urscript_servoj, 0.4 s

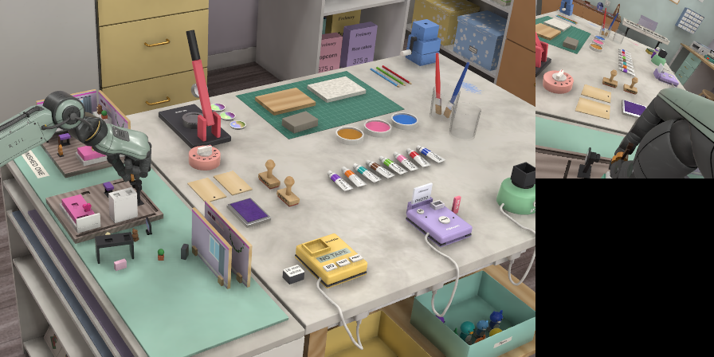R joints -20 -4 108 -9 -62 31, 559 173 889, 11 20 -97, 99 -10 9, 0, tips 20 43 149, 22 64 151, 8 53 80, -13 50 72. Torso joints 741. Camera 251 -1519 1951, 30 79 -53, 95 -32 5
servoj([-0.3504, -0.0629, 1.8901, -0.1632, -1.0810, 0.5352])
rq_move(255)
set_thumb([0.020, 0.043, 0.149])
set_index([0.022, 0.064, 0.151])
set_middle([0.008, 0.053, 0.080])
set_ring([-0.013, 0.050, 0.072])
set_torso([0.741])

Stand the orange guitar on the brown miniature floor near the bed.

servoj([-0.5951, -0.0205, 1.8194, -0.5711, -1.2678, 1.1373])
set_thumb([0.020, 0.048, 0.147])
set_index([0.023, 0.059, 0.149])
set_middle([0.008, 0.053, 0.081])
set_ring([-0.013, 0.049, 0.072])
